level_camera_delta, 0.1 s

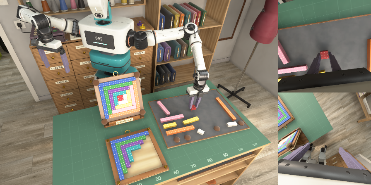R -459 596 858, 0 100 0, -93 0 36, 128. L 362 907 856, 0 100 0, 97 0 25, 35. Base. Camera 939, 0 68 74, 100 0 0

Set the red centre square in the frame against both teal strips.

R500500500 L495478494499499500465 B500500500
